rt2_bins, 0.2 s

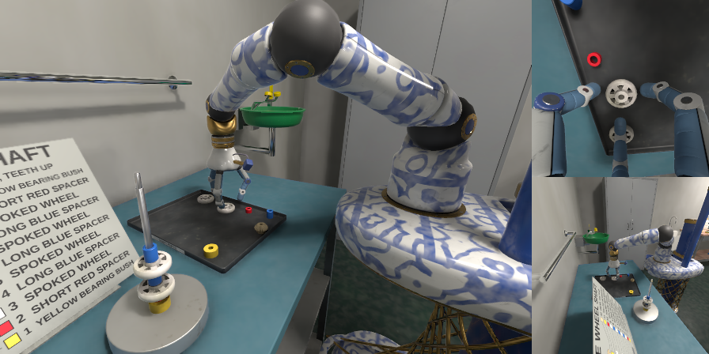R 529 76 44, -2 0 -100, 70 72 -1, 60, tips 0 -38 146, 32 19 146, -33 19 146. Base. Camera 147 603 338, 42 -85 -34, -90 -44 1

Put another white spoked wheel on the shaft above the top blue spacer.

0 130 129 120 128 128 128 148 128 128 128 128 128 128 128 128 128 128 128 128
